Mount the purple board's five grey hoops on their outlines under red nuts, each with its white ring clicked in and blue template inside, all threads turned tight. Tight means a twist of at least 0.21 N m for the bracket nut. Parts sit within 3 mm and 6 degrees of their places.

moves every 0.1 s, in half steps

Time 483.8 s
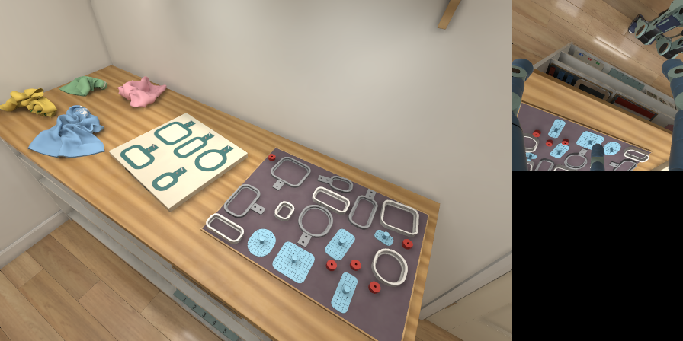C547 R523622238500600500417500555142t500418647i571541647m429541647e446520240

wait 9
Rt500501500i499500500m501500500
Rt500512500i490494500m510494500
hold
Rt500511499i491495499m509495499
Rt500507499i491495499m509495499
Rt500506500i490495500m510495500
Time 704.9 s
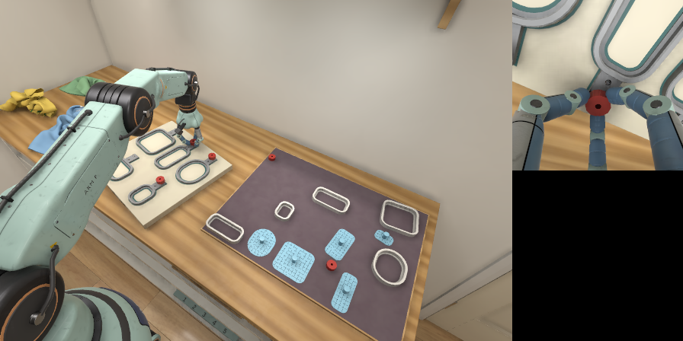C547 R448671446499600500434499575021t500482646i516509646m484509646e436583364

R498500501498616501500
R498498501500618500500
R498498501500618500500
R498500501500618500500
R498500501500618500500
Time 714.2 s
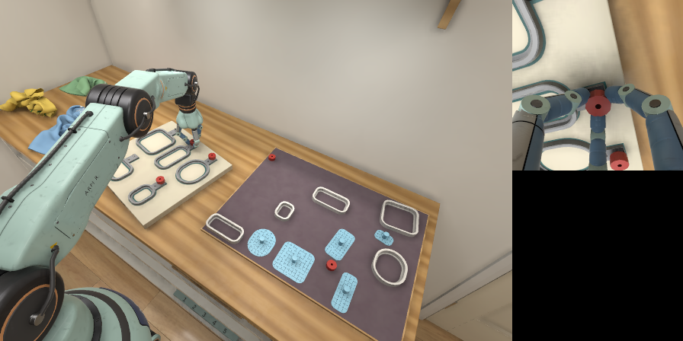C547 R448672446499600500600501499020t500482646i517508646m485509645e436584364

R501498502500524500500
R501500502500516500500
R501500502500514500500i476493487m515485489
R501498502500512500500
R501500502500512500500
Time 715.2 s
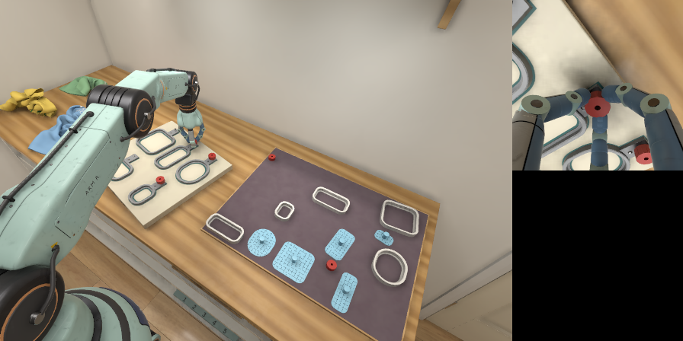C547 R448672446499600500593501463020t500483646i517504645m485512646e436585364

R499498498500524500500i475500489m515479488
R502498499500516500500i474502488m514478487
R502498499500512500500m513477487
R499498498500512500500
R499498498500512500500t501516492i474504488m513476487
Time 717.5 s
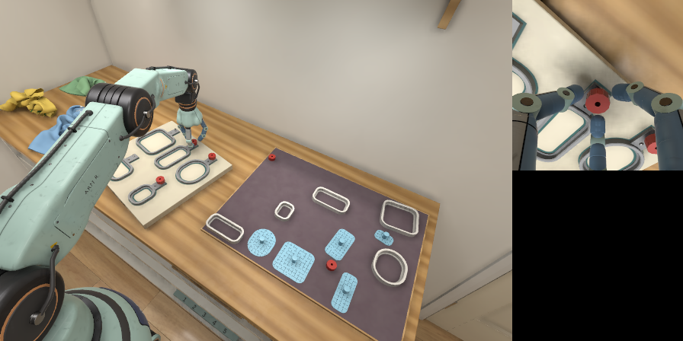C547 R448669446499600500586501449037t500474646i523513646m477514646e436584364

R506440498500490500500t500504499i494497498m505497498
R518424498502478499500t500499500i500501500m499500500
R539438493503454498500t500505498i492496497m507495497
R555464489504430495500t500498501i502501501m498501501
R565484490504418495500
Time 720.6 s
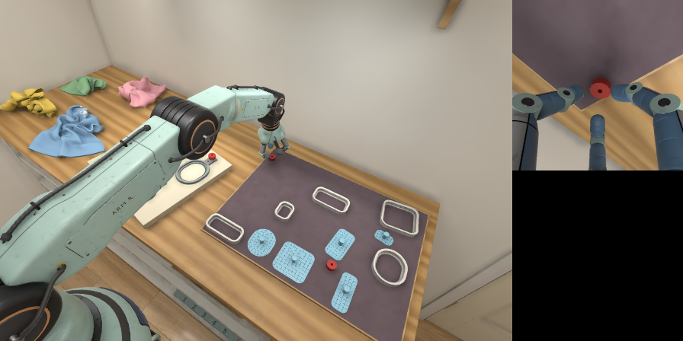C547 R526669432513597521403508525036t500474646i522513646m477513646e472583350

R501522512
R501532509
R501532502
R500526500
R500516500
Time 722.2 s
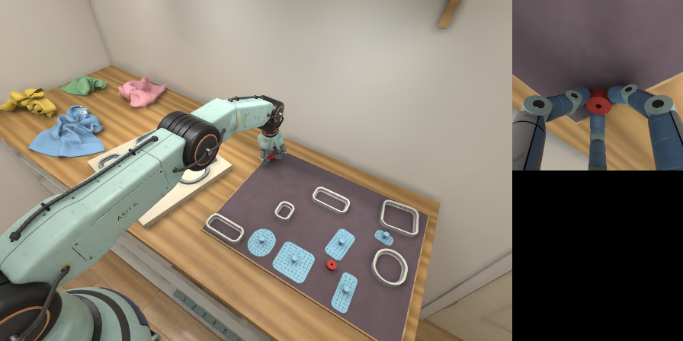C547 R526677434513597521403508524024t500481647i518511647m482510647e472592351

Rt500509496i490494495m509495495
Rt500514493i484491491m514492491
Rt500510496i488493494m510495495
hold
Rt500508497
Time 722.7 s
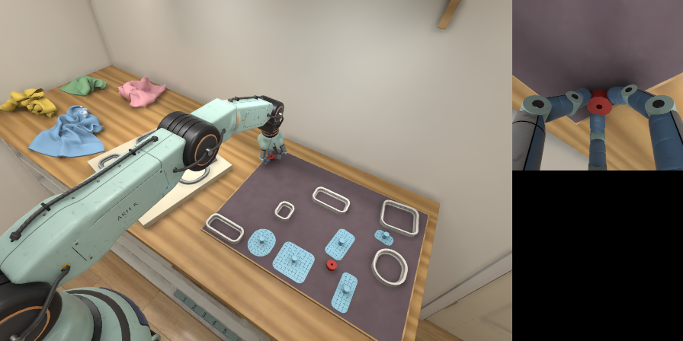C547 R526677434513597521403508524021t500483646i518511646m484509646e472592351

hold
hold
R500484500
R500464500
R494438499500498500500
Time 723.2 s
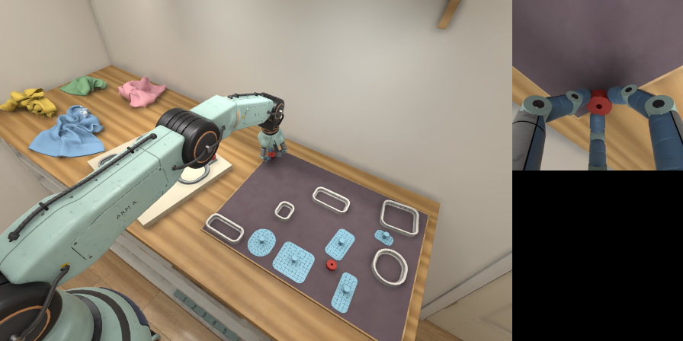C547 R526673434513597521403508524021t500483646i518510646m484509646e472589351

R482420498498494501500
R446422498496482501500t500509496i488492494
R407442495492470498500
R385466494491464497500t500510496m511495495
R377484494492460498500t500511495i486490492m512494494
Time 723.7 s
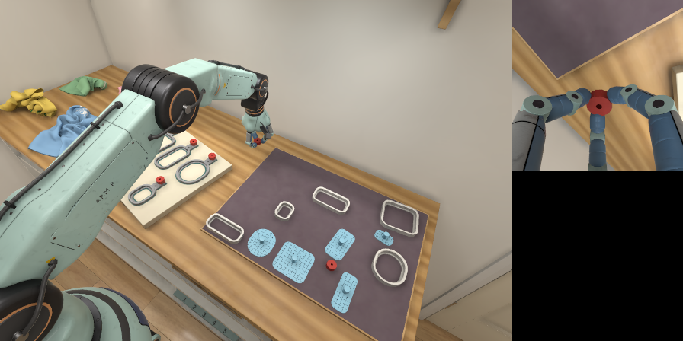C547 R508656433510598519401510504021t500483646i518510646m484509645e463565349

R376494492492458498500t500512494i484490491m514493493
R376498492490458500500
R376500492491458501500
R375500493493458500500i484489491
R376498492493458500500
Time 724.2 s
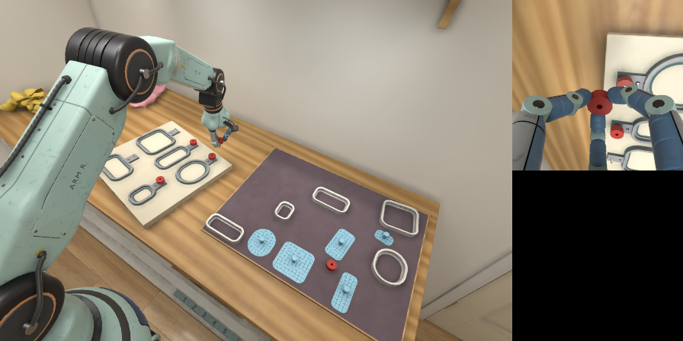C547 R473656431505599515407510464021t500484646i518510646m484510645e447552349

R376500492494458502500
R375500493494460502500
R375498493494460502500
R376500492494458502500
R376500492495458503500
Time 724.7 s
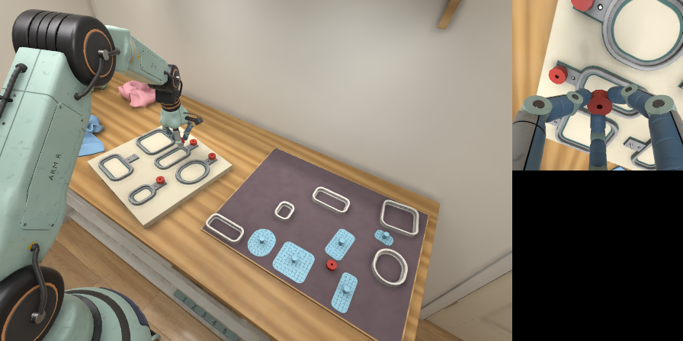C547 R438656429500599510429507430021t500484646i518510646m484510645e432547350

R375500493497458502500
R376502492497458502500
R378506491498458504500
R385514494498460504500
R407532495498468504500
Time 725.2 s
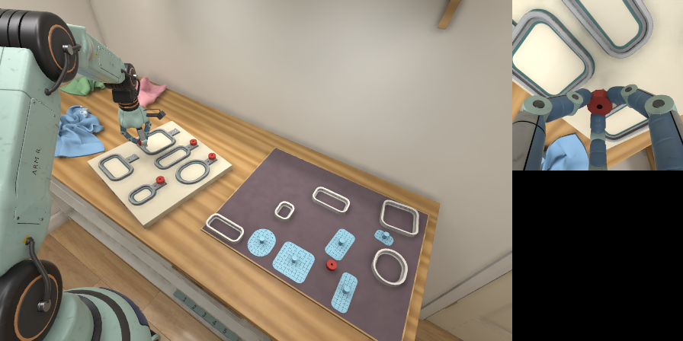C547 R404657427495600507462504408021t500484646i518510646m484510645e416548351

R435546496498478504500
R470544499499490503500
R492534498
R500518500
hold
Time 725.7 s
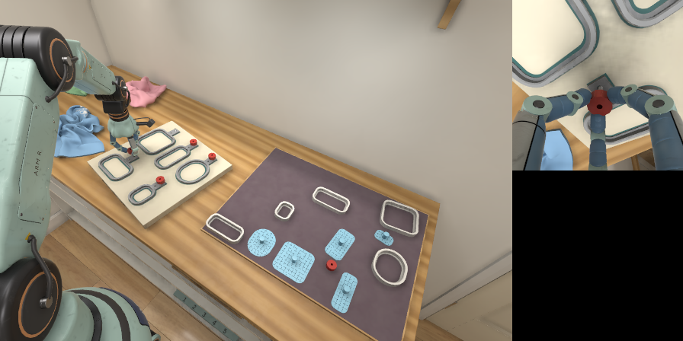C547 R395667426493600505471503404021t500484646i518510646m484510645e412554354

hold
hold
R500502500499500498500
R498506501
R497512502499500498500
R498516501
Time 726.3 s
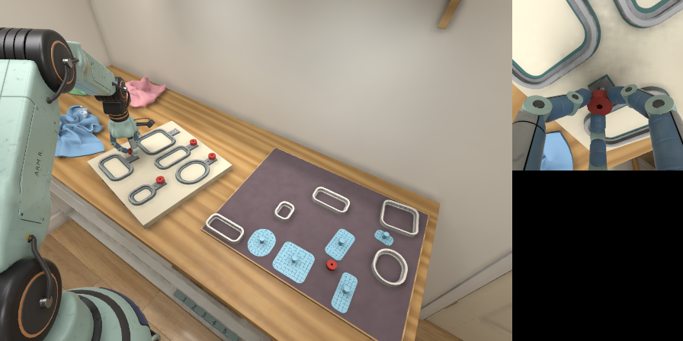C547 R395668427494600504471502404021t500484646i518510646m484510645e412556355

R500516500
R502514499
hold
hold
R502506499
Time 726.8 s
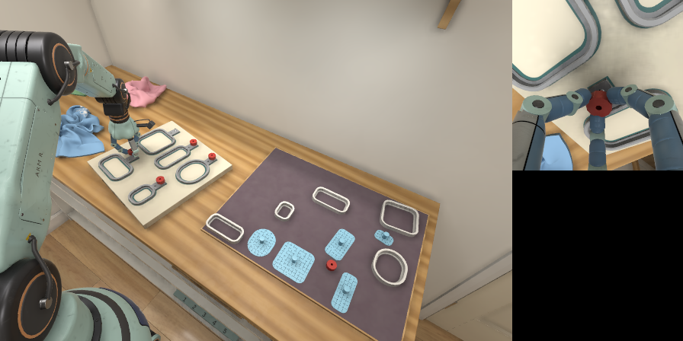C547 R395669427494600505471503404020t500483646i517510645m484509645e411556355

R502498499
R500492500
R500488500
R500490500
hold
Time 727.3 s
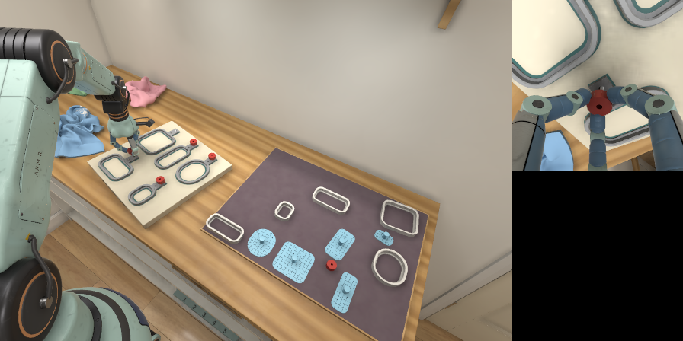C547 R395667427494600504471502404021t500483646i518510646m484509645e412555355

Rt501511495m513493494
hold
hold
R502502499t501511495i483490490
R501504497
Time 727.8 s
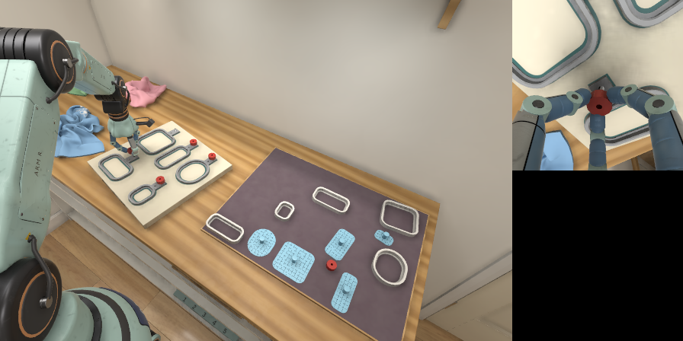C547 R395667427494600504471502404021t500483646i518510646m484509646e412555355

hold
R500502500
R500508500
R500514500
R500516500
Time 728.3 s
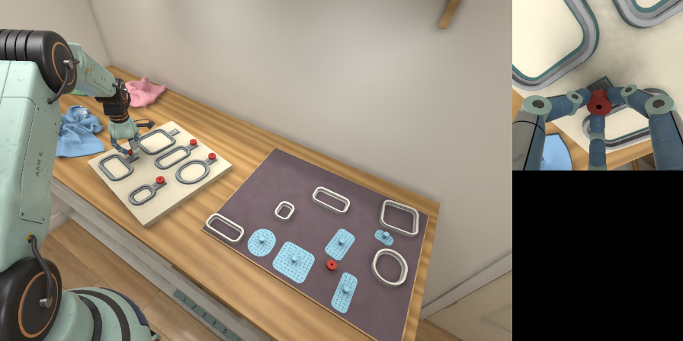C547 R395669426494600504471502404021t500483646i517510646m484509646e411556355

R500512500
hold
R498502501
hold
hold
R498502501500548500500
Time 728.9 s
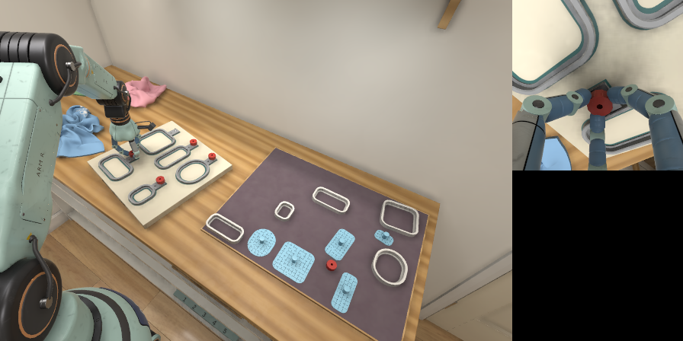C547 R395671426494600504471502404020t500484646i518510646m484509645e412557356

R500502500500596500500t501511495i483489491m512495494
R500502500499612498500t501511495i483490491m512494494
R500502500497614499500t501511495
R500502500498616501500t501511495m511493494
R500502500500614500500t501511495i482491490
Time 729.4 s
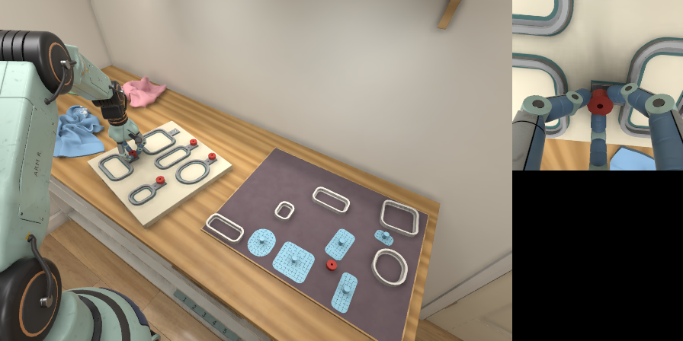C547 R396671426500600507404502473021t500484646i519509646m485510645e410556355

R499502498499614498500t501511495
R499502498497614499500t501511495i481491490
R499502498498614501500t502511495i480491489
R499502498500614500500t502511496m510494495
R497502499500612500500t502511495
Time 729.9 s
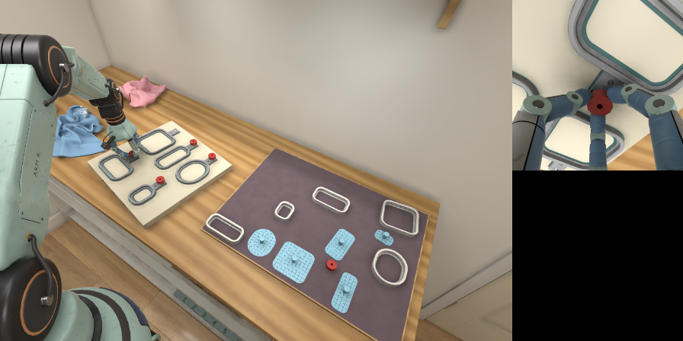C547 R396671426506600503431502572020t500483646i518510646m485509645e408558356

R497502499498614501500t502511495
R498502501498614501500t502511495i481490489
R498502501498614501500t501511495
R498502501500614500500t501511495
R498502501500614500500t501511495
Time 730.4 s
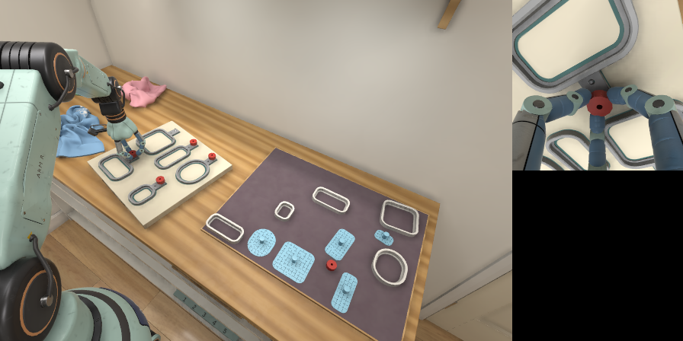C547 R396671425504600496532503595020t500483646i517510646m484509645e408562357

R498500501500614500500t501511495
R498502501500614500500t501511495
R498502501500614500500t501511495i483490490
R498500501501614502500t501511495
R498502501500614500500t501511495
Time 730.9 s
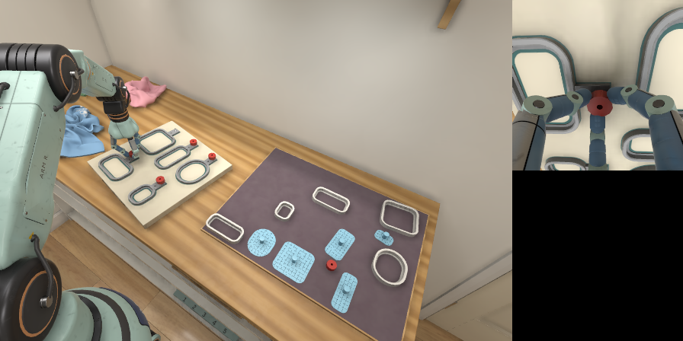C547 R395671426498600494599503516021t500484646i517510646m484509645e410562358

R500502500498614501500t501510495m512494495
R501500502498614501500t501510495
R501500502500614500500t501510495
R500502500500612500500t501510496i482489490
R500500500500606500500t501510496
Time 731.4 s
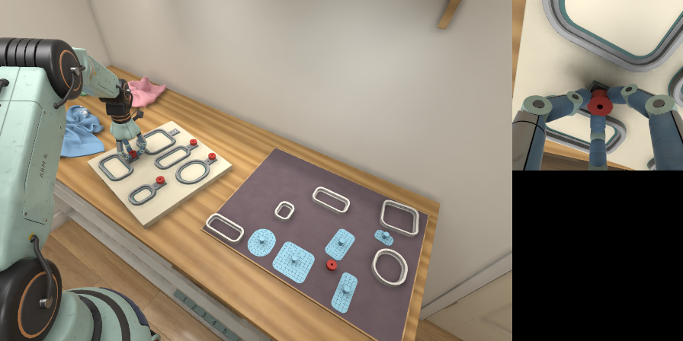C547 R395671426492600499561504421021t500484646i518510646m485509645e412559357

R498500501499566498500t501510495i482490490
Rt502511495
R498502501500502500500t502511495
Rt502510495
R500500500500500500500t501508497i486492493m508495496
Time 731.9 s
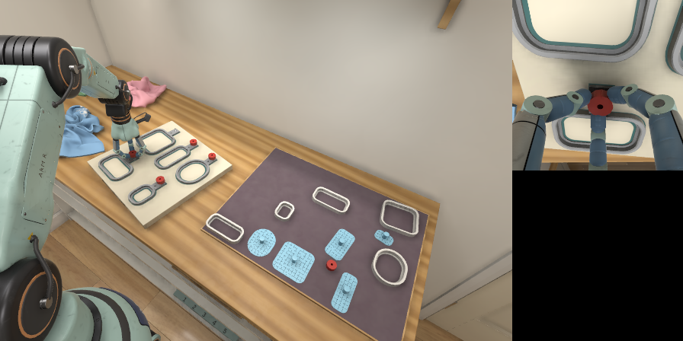C547 R395671426492600501535503406021t500484646i518510646m485510645e412559357

Rt500503499i495497498m503498499
Rt500499500i501500500m499501500
Rt500497500i503501500m497502500
Rt500495500i504502500m496502500
hold
Rt500496500i502501500
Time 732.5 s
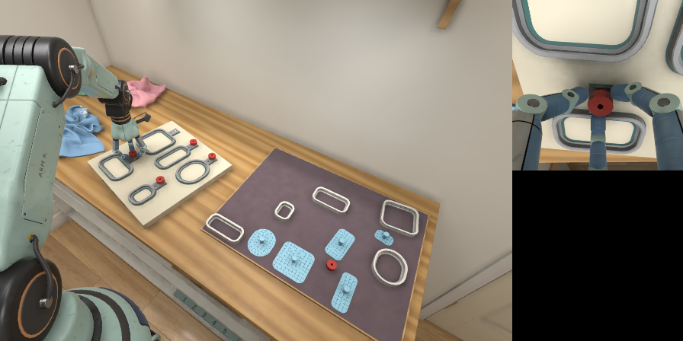C547 R395671426493600501535503406031t500478646i523512646m481512646e412559357

Rt500496500i499500500m498501500
R500500500500492500500i499500500m498501501
R500500500503450501500
R500500500507406500500
R500500500509388499500m499500500
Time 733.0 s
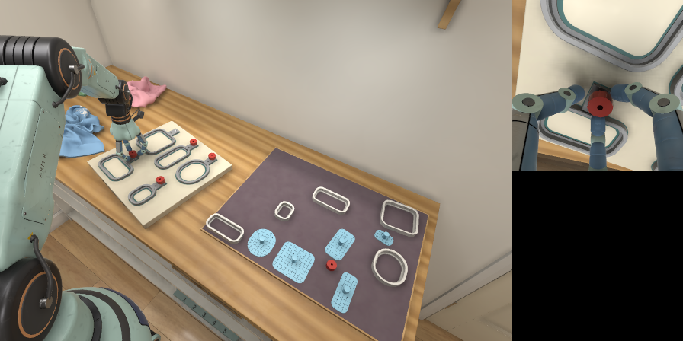C547 R395671426493600501575506434034t500475646i522512646m479513647e412559357

R500500500508384497500
R500500500508384497500
R500500500509382499500
R500498500507382500500
R502500499506384498500
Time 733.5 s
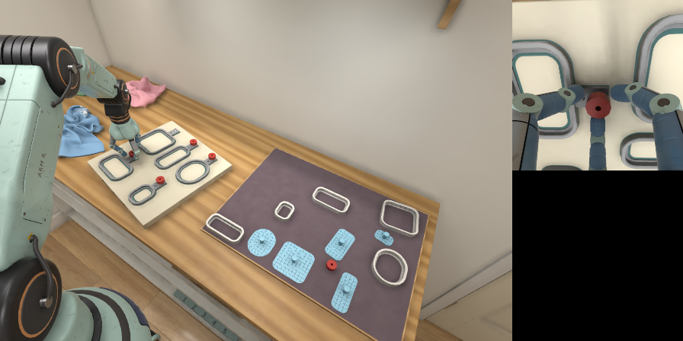C547 R395671426494600501592505538034t500475646i522512646m478513646e411559356

R502500499506384498500
R500500500506384498500
R500500500506382498500
R500500500504384499500
R500500500504384499500
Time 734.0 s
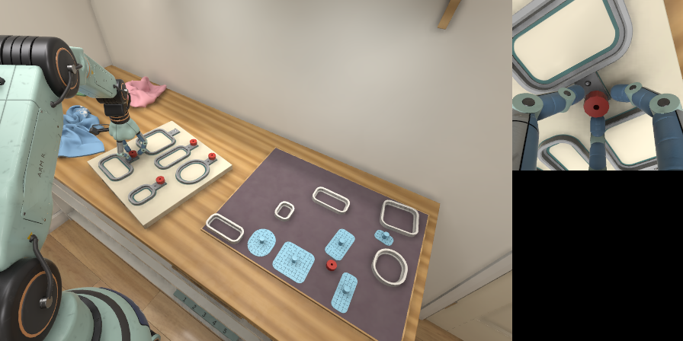C547 R395671426495600500507500600034t500475646i522512646m478513646e411559356

R500500500506382498500
R500498500505382497500
R500498500503382498500
R500500500503382498500
R500500500504384499500
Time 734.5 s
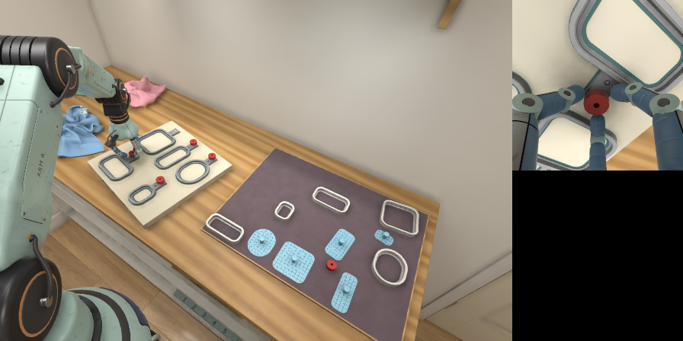C547 R395671426497600500413497549034t500475646i522512646m478513646e410559356

R500500500504384499500
R500500500503384498500
R500500500503382498500
R500500500502382499500
R500498500502382499500
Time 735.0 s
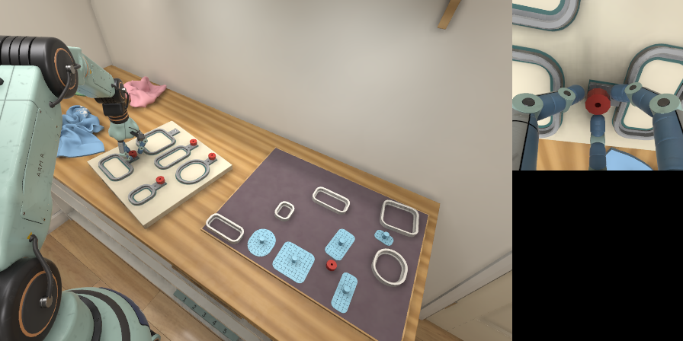C547 R395671426498600500417498444034t500475646i522512646m478513646e410559356

R500500500502382499500t500504500i496498500m504498500
R500500500502382499500
R500500500502390499500t500504500i496498500m504498500
R500498500502434499500t500504500i496498500m504497500
R499500498502484499500t500504500i499500500m504497500
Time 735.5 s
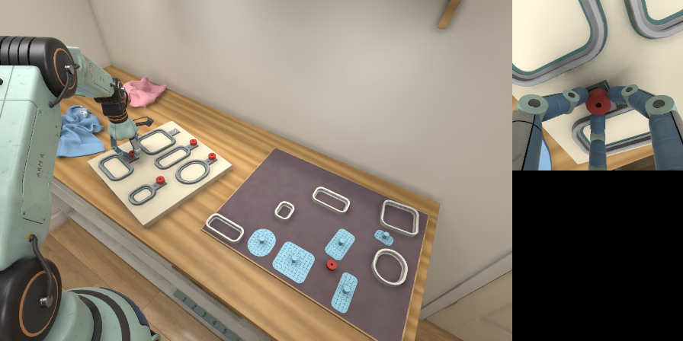C547 R395670426499600500488500401025t500480646i518511647m482510647e410559356

R500500500500546500500t500504500i501500500m504497500
R500500500498594501500t500502499i496497498m503498498
R502502499498614501500t500506497i489494495m509495495
R502500499499618498500t500511494i483491491m514492492
R502500499499618498500t500513494i483491491m515492492
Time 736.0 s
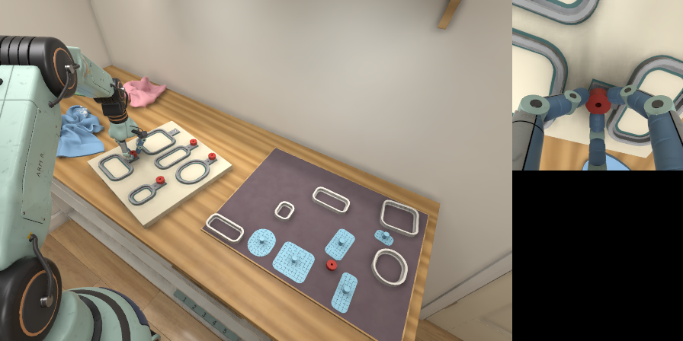C547 R396671426499600500414500449021t500482646i517510646m484508646e410559356

R499500498500620500500
R499498498498618501500
R499498498498618501500
R499500498498618501500
R499500498498618501500
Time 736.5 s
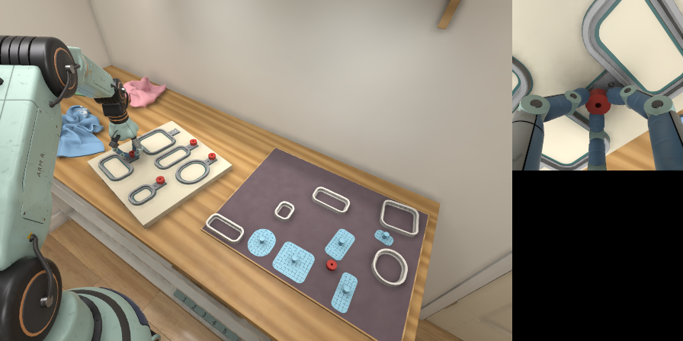C547 R396671426499600500417499556021t500482646i516510646m484508646e410559356

R497498499500616500500
R497498499499618498500
R497500499498618501500
R497500499498618501500i485490492m515494492
R498498501500618500500
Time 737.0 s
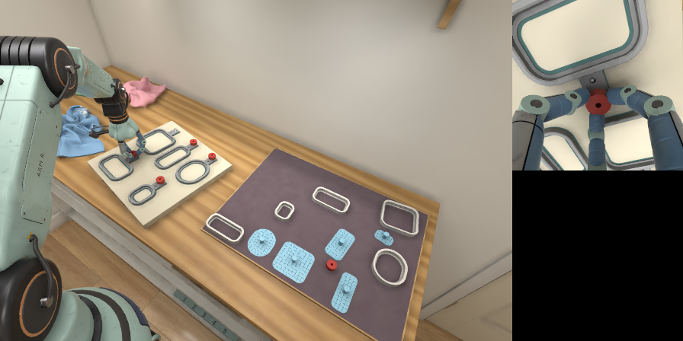C547 R396671426499600500514500599021t500482646i517510646m484508646e410559356

R497500502500618500500
R497500502500618500500
R497498502500618500500
R497500502500616500500
R498500504500616500500
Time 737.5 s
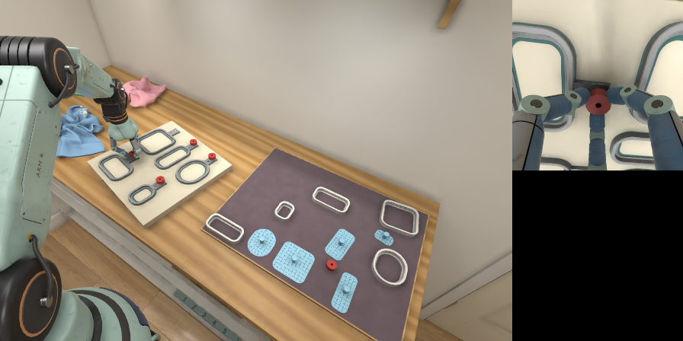C547 R396671425500600500595500531021t500482646i517510646m485508646e410559356

R499498503500618500500
R499500503500620500500
R499500503500618500500
R499498503500616500500
R499500503500618500500
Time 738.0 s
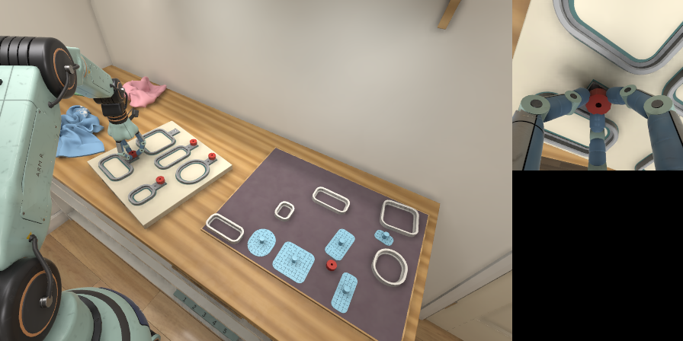C547 R395671426499600500569500428021t500482646i517510646m485508646e410559356

R501500502500610500500
R501500502500568500500
R501500502500524500500
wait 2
Rt500509496i488492495m511495495
Rt500503499i496497499m504498499
Rt500499500i501500500m499501500
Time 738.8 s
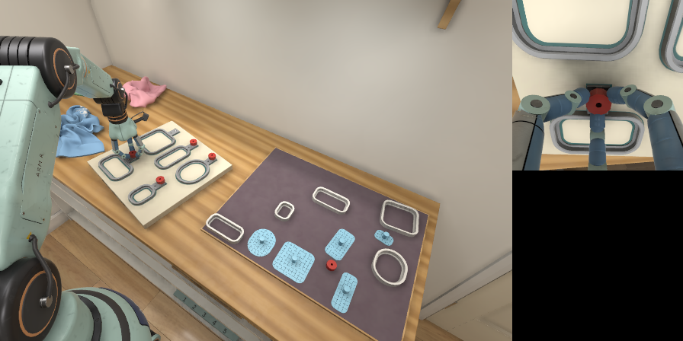C547 R395671426499600500533501406022t500481646i518510647m484509646e410559356

Rt500497500i503501500m497502500
Rt500495499i504502499m496502499
Rt500496500
Ri502501500
Rm498501500
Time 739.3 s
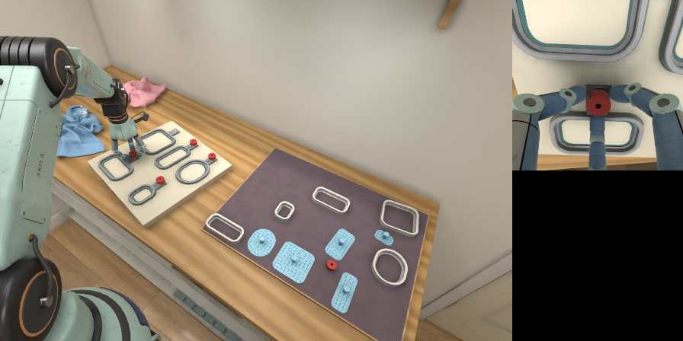C547 R395671426499600500534501406031t500476646i521512646m480511646e410559356

R500500500500492500500t500499501m498501501
R500500500500454500500t500499500i500501500m498501501
R500500500500412500500t500499500m499501501
R500500500500392500500t500499500
R500500500503388501500
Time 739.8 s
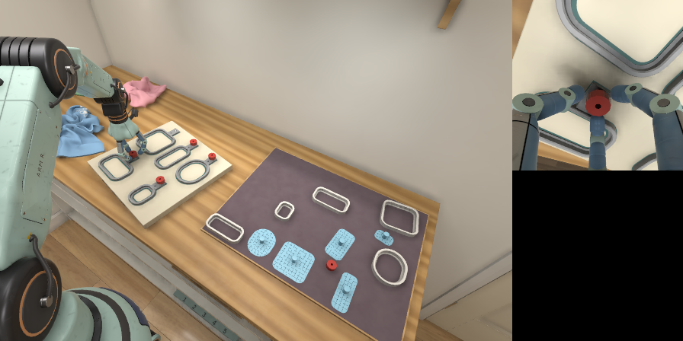C547 R395671426499600500585501447034t500475646i521513646m478512647e410559357

R500500500503390501500i501500500
R500498500500390500500
R500500500500390500500
R500500500500388500500
R500500500500388500500
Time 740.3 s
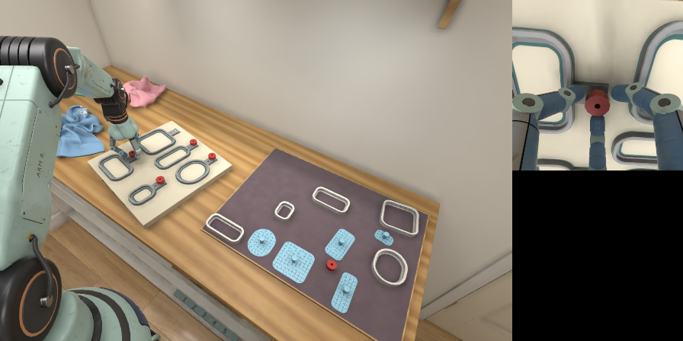C547 R395671426499600500588501547034t500475647i522513646m478512647e410559356

R500500500501390502500
R500500500501390502500
R500500500502390499500
R500500500502388499500
R500500500500388500500
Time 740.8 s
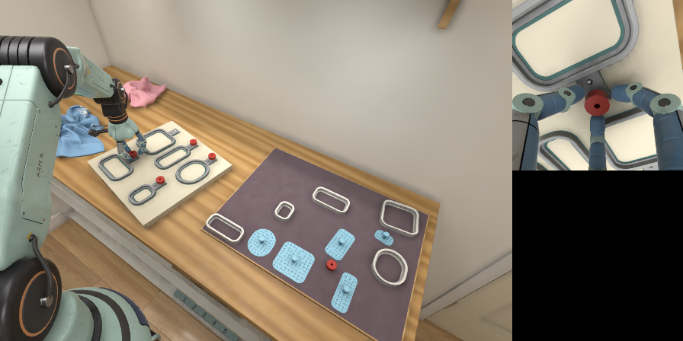C547 R395671426499600500502500600034t500475647i522513646m478512647e410559356

R500500500500388500500
R500500500500390500500
R500500500500390500500
R500500500501388502500
R500500500503390501500
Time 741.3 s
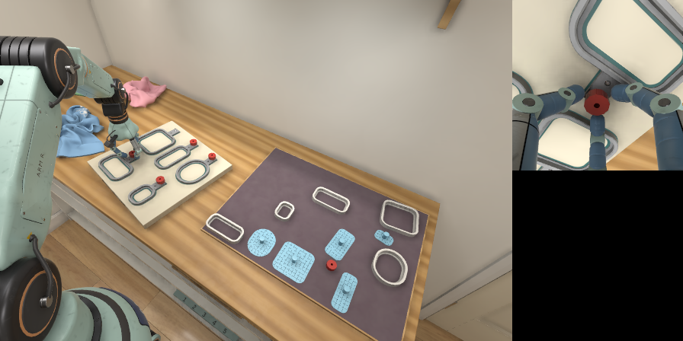C547 R395671426499600500414499551034t500475647i522513646m478512647e410559356

R500500500502390499500
R500500500502390499500
R500500500500390500500
R500500500500388500500
R500500500502388499500
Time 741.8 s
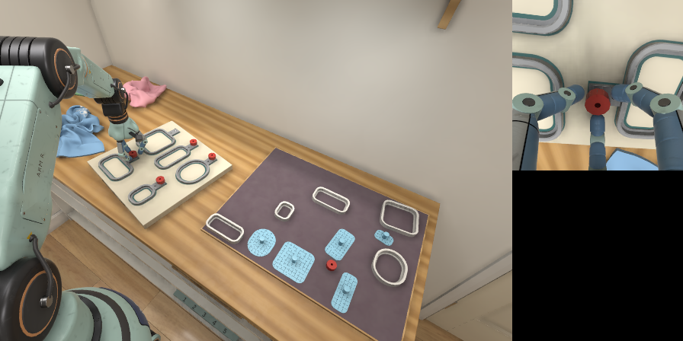C547 R396671426499600500413499450034t500475647i522513646m478512647e410559357

R500500500502388499500
R500500500500390500500t500505500i496498500m504498500
R500500500500390500500
R500500500501398502500t500505500m505497500
R500500500501436502500t500505500i496498500m505497500
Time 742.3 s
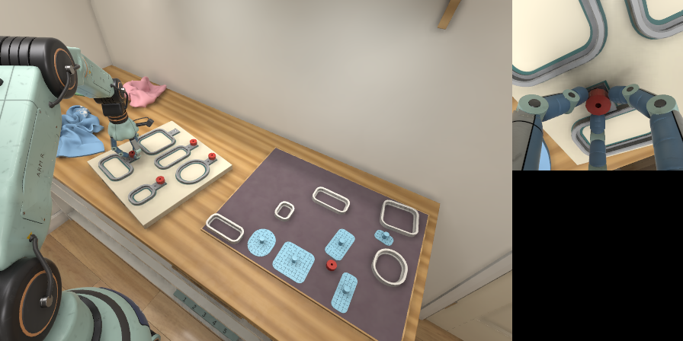C547 R395671426499600500493500400026t500480647i519511646m482510647e410559357

R500500500500486500500t500505500i496498500m505497500
R500500500500546500500t500501499i499499499m502499499
R500500500500594500500t500505497i493495497m508496496
R500500500499614498500t500510495i487493493m513491492
R500500500499616498500t500513494i484491492m515489491
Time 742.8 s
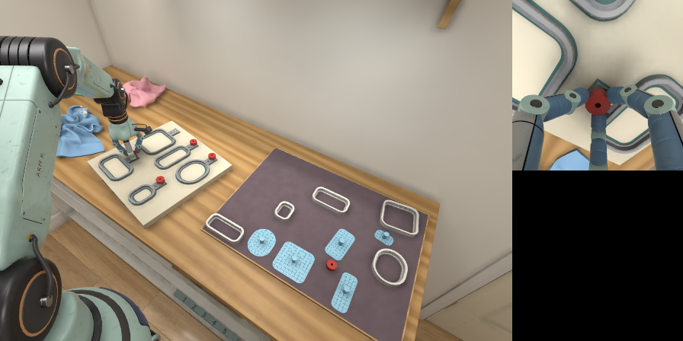C547 R395671426499600500433500425022t500481646i517510646m485510646e410559356

R500500500500618500500i485492492
R500498500498618501500
R500498500498618501500m514489491
R500500500500618500500
R500498500500616500500m513488491
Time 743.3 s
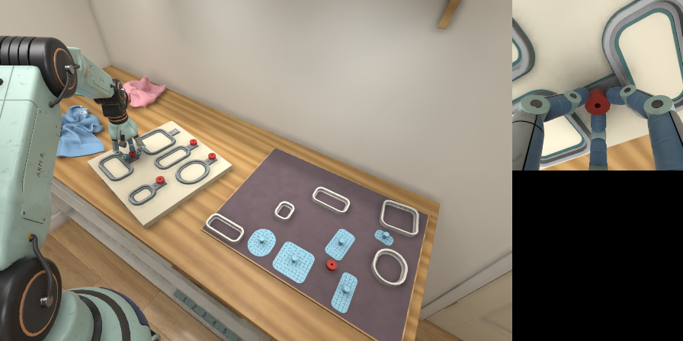C547 R396671426499600501404499528021t500481646i517509646m485510646e410559356

R500498500498616501500
R500500500498618501500
R499498498498618501500
R499498498500618500500
R500500500500618500500
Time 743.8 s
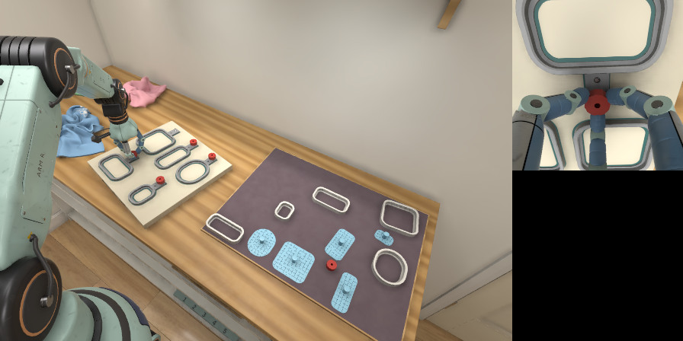C547 R396671426499600501483499599021t500481646i516510646m484509646e410559356

R500498500498616501500
R498498501498618501500
R497500499500618500500
R497500499500616500500
R498498501498618501500t500513494i488492493
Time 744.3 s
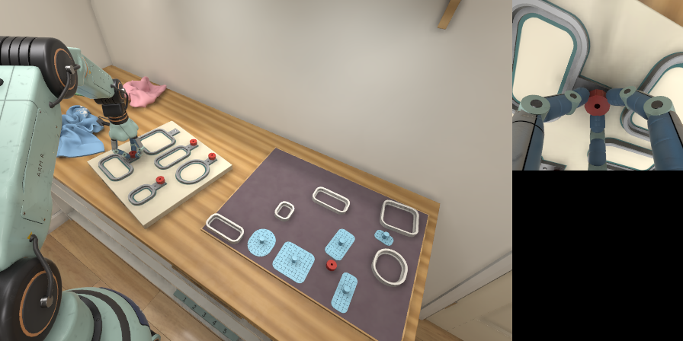C547 R396671426499600500581501559021t500481646i515510646m484509646e410559357

R498498501498618501500
R498500501500618500500
R498500501499616498500
R498498501499618498500
R498498501500618500500
